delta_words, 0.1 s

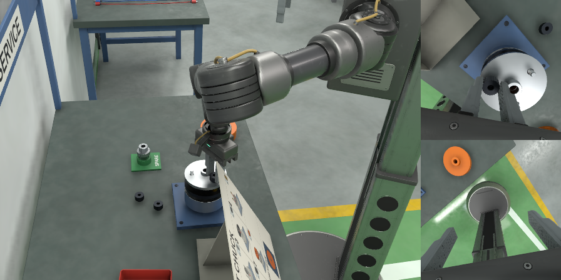R 235 547 1346, 0 100 0, 29 0 96, 110. L 38 815 914, 0 100 0, -64 0 77, 25. Base. Camera 957, 2 61 79, 100 -3 0

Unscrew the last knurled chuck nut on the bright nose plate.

R away 1 tipaway 0 L away 1 ccw 5 open 15 B500500500
